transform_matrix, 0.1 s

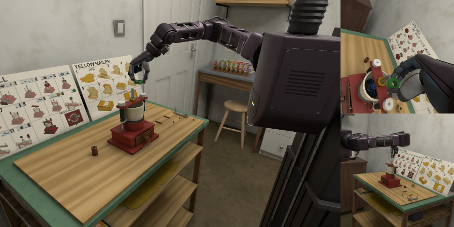R 519 -181 288, 2 1 -100, 95 32 2, 20, tips 13 21 105, 20 53 105, 5 53 105, -8 36 47, -18 35 43. Base. Camera 238 556 523, 18 -88 -43, -97 -22 5
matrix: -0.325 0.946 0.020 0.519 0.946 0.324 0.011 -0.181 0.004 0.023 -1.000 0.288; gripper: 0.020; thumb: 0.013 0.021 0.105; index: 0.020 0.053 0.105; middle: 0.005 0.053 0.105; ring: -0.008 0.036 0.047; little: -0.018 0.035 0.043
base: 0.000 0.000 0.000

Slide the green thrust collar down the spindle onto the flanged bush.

matrix: -0.323 0.946 0.025 0.549 0.946 0.323 0.011 -0.172 0.002 0.027 -1.000 0.293; gripper: 0.005; thumb: 0.014 0.029 0.103; index: 0.019 0.048 0.104; middle: 0.005 0.048 0.103; ring: -0.009 0.036 0.047; little: -0.018 0.035 0.042
